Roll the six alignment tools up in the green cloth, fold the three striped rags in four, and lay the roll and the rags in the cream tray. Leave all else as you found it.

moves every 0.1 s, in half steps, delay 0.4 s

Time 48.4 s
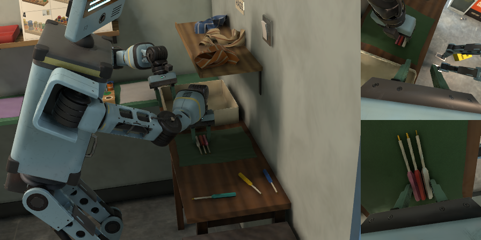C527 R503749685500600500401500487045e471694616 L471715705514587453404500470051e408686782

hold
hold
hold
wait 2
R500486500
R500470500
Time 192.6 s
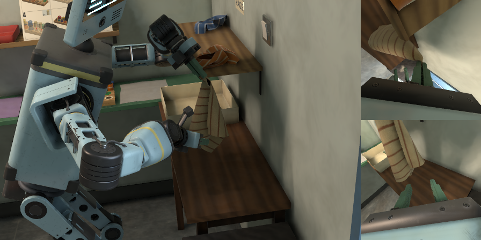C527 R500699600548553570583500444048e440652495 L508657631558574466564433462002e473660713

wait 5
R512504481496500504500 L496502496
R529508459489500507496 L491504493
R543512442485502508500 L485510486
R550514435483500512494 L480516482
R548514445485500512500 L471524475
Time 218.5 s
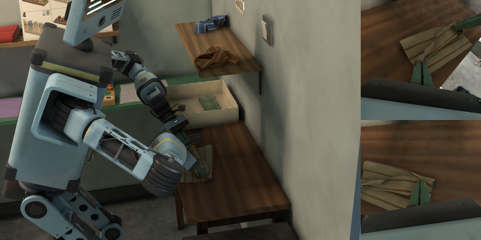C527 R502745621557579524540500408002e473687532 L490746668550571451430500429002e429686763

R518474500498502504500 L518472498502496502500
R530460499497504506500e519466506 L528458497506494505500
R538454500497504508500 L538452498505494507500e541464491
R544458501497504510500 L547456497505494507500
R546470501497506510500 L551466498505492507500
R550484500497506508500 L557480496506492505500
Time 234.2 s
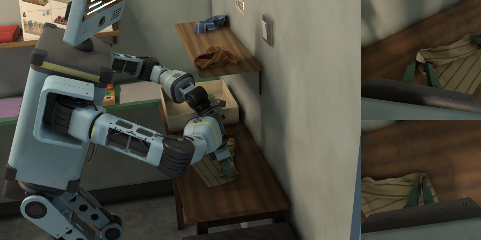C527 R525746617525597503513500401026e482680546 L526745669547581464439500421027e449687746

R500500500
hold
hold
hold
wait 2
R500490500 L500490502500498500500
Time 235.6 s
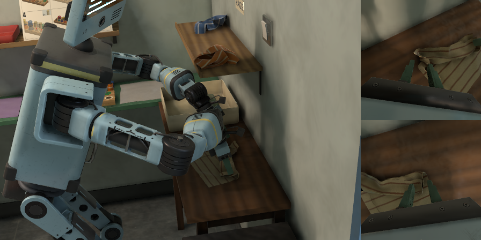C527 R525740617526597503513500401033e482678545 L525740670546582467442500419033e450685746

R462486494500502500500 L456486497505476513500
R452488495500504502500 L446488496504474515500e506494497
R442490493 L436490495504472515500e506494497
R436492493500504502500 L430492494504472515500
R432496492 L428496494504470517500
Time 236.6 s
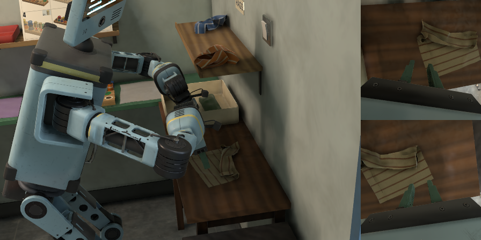C527 R501732614524597502509500400033e480676537 L499731669535594493484499401033e452683745

R500500500500502500500 L500500500
Re504492502
hold
hold
R506504497500496502500 L499506494500494504495
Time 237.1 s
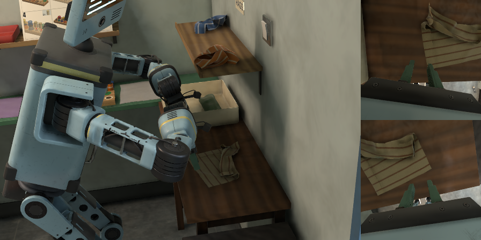C527 R496732613524597502508500400033e479677536 L493731668531595497492500400033e452685743

R513510493498492504500 L498512486499486510485
R519518488497488506500 L497520475498478518500
R526522485499484508500 L495526469498474522491
R528526483499482508500 L494528467497472524500
R526526483499482508500 L496528467497472524491
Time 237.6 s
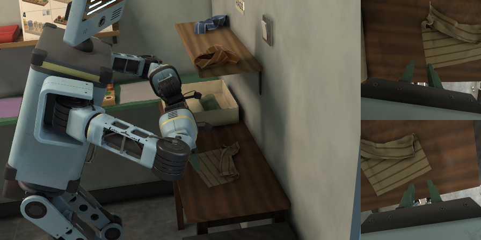C527 R497733613523597502510500401033e479676536 L492732667528596498497499400018e454686741

R526526485497484506500 L495530471498474522500
R524526487497486506500 L495530473498478518500
R517526490500490504500 L498528480499484512500
R511526493 L499526488499490506500
R507524495500498500500 L499524494
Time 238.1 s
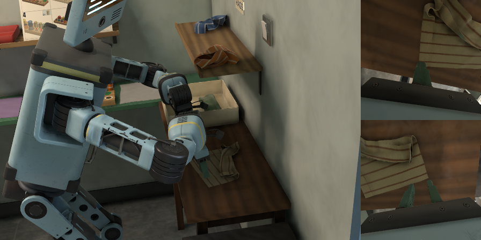C527 R504740608515599504526500403033e478676533 L491740658506600500522499402000e458691729

R506520499 L500522498
R504518500500500500500 L500520498
R502518498 L500520498
R502514498 L500514498
R502508500 L500510500
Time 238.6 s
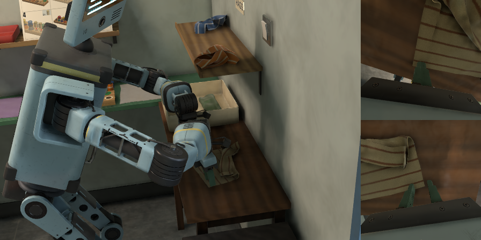C527 R508746607513599504531500405033e477678533 L491747655500600500530500405000e457695725

R500506500
L502504500500500502500
hold
hold
hold
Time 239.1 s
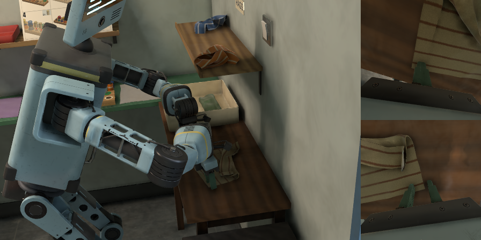C527 R508749607513599504531500405033e477679533 L491750655501600500530500405000e457696724

hold
L500504504
L497502508
L496502514
L496502520
L493502523
L493502523
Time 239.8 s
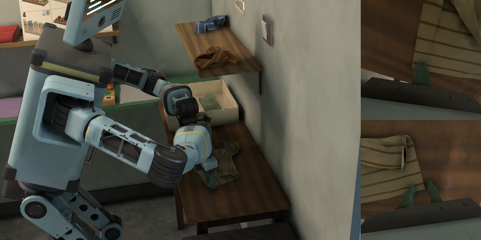C527 R508749607513599505531500405033e477679533 L491750655500600500530500405000e457696724

L493502523
L493502525
L493502525
L493502523
L494502521
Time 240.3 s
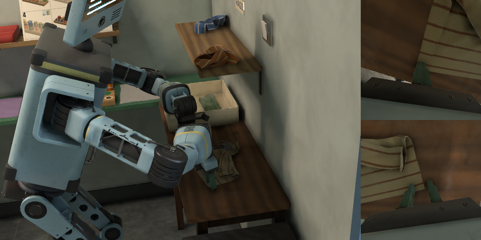C527 R508749607513599505531501405033e477679533 L489750660500600500530500405000e454696730

L494500521
L492500521e492490521
L494500521
L494500521
L494500521
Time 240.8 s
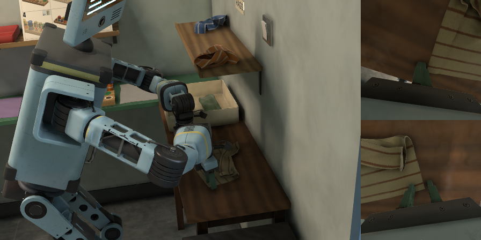C527 R508749607513599505531500405033e477679533 L487750665500600500530500405000e452696734

L494492517
L496484514500500500516
L499476508
L500474504
L500482500
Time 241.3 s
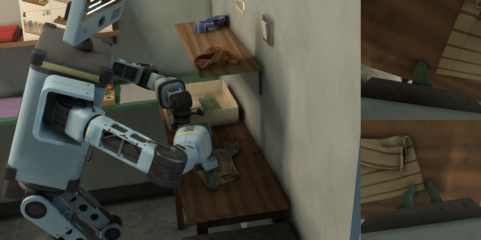C527 R508749607513599505531500405033e477679533 L485750672500600500530500405000e449694741

hold
hold
hold
L505500489500500498507
L509500475500500496518
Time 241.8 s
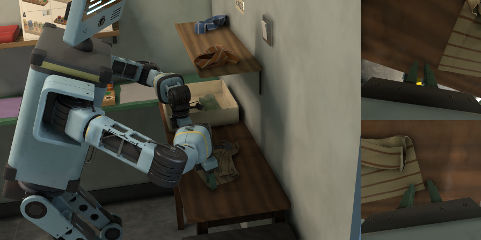C527 R508749607513599505531500405033e477679533 L484744673500600500530500405016e449692742

L512502461502500496500
L513502453503500494508
L513502455
L513502459500500496500
L512506465
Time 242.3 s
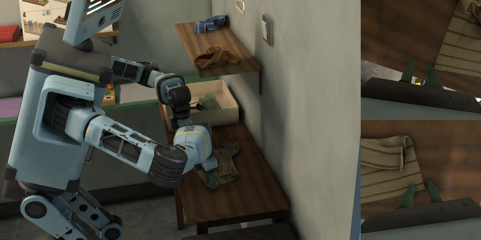C527 R508749607513599505531500405033e477679533 L486744668502600501530500405034e452693738

L510508469
L509514477
L506516483
L503518492
L502516496
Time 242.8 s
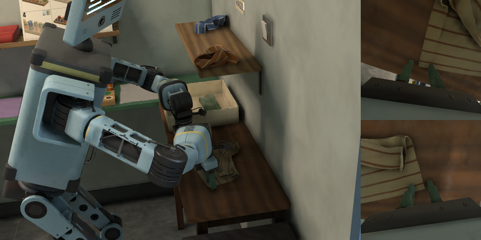C527 R508749607513599505531500405033e477679533 L489746658505600502530500405039e456694728

L502512500
L500508500
hold
hold
L500504502500500500494
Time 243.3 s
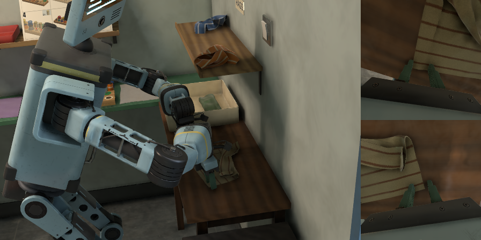C527 R508749607513599505531500405033e477679533 L490750655505600502530500405039e456696726

L500504504500500500490
L499504506
L499504506500500500493
L497504508
L497504508500500500494
L497504508
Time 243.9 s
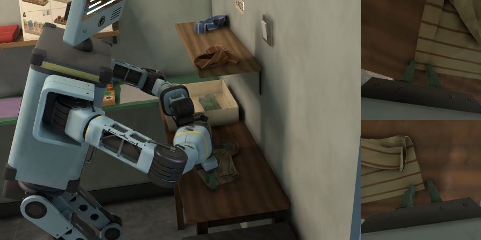C527 R508749607513599505531500405033e477679533 L490750655505600501530500405029e456696726

L499504508502500502494
L499504510
L499504508500500500493
L497504508
L497504510500500500494
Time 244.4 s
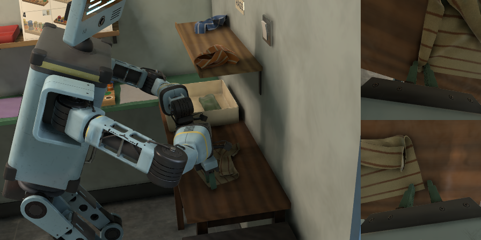C527 R508749607513599505531500405033e477679533 L489750657506600501530499405014e455696728

L497504510502500500494
L497504508502500500494
L499504506
L499504506
hold
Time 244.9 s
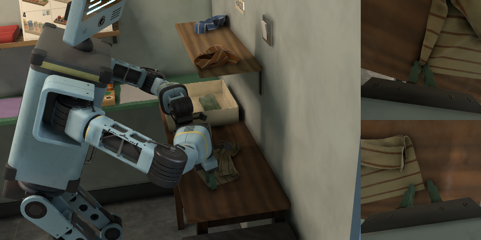C527 R508749607513599505531500405033e477679533 L489750659505600501530499405012e455696729

hold
hold
R500506500498500500496 L500502504
R500506500498500500490 L500500504
R500506502 L500498504
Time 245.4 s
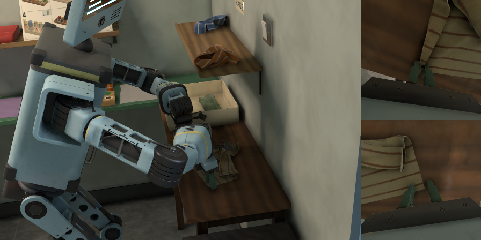C527 R508749607513599505531501405033e477679533 L489750659506600501530499405012e454696730

R500506500498502500493
R500506502
R498506504500500500494 L502498500
R497506506 L502496500
R497506506500500500496
R497506506
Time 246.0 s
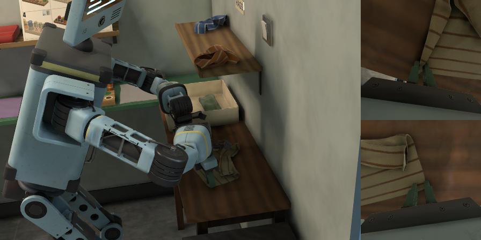C527 R508749608513599504530500405017e477680534 L488750660505600502530500405012e454696730

R497506506500500500495
R497506508
R497506506 L500500500
R497506506
R495506506
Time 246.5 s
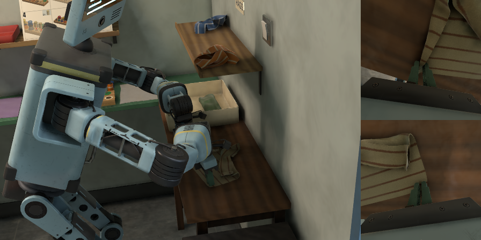C527 R508749609513599504530500405000e477680535 L489749660505600502530500405012e455695730

hold
hold
hold
R498500500500500502508
R498496500500500502514
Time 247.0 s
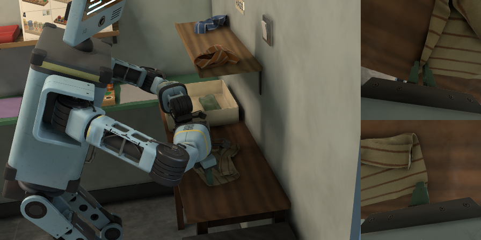C527 R507749610514599505530500405000e478680536 L488749660505600502530500405012e455695730

R500490500
R500486500500502500506
R500488500500508500500
R500492502500512502505
R500496502500518502500
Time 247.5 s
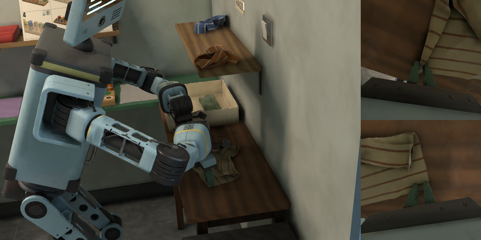C527 R507748610513599504531500405014e478680536 L489749660505600502530500405012e455695730

R502496500500524502504
R502496502500530504500
R500496502501534506500e505498509
R500498502501536506500
R502500502502536504503
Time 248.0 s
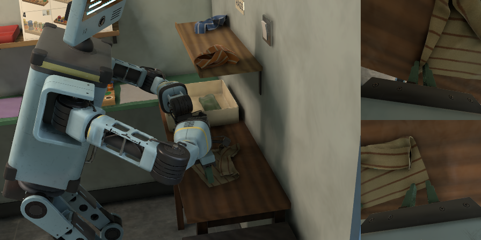C527 R507746610512599502517500401029e478680537 L489749660505600502530500405012e455695730

R500500502500536504500
R500500502499538506500
R500498504501538506500
R500500502502536504500
R500500502500530504500
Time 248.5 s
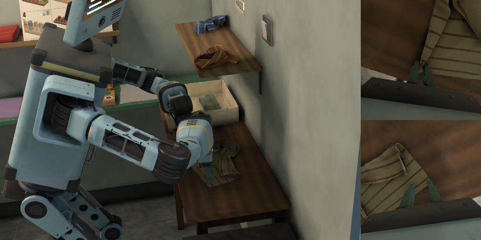C527 R507745611508600499484501401032e479681539 L489749660505600502530500405012e455695730

R500502502500522504500
hold
R500500500500502500500
hold
hold
